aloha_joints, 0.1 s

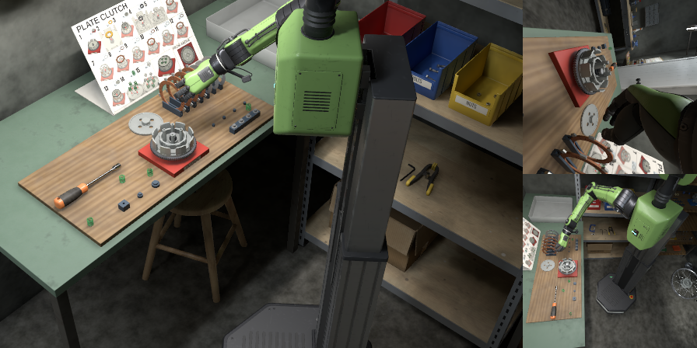R joints -40 67 96 6 2, 390 -463 984, 58 -38 -72, 56 83 2, 13, tips 15 33 124, 24 61 125, 6 61 126, -10 40 66. Torso joints 893. Base. Camera 166 1281 2317, -1 -73 -69, -100 -2 4
[-0.696, 1.172, 1.677, 0.110, 0.033, 0.14, 0.015, 0.033, 0.124, 0.024, 0.061, 0.125, 0.006, 0.061, 0.126, -0.010, 0.040, 0.066, 0.893, 0.000, 0.000, 0.000]

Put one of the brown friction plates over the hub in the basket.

[-0.714, 1.200, 1.587, 0.263, -0.049, 0.14, 0.015, 0.032, 0.124, 0.024, 0.061, 0.125, 0.006, 0.061, 0.126, -0.010, 0.040, 0.066, 0.893, 0.000, 0.000, 0.000]
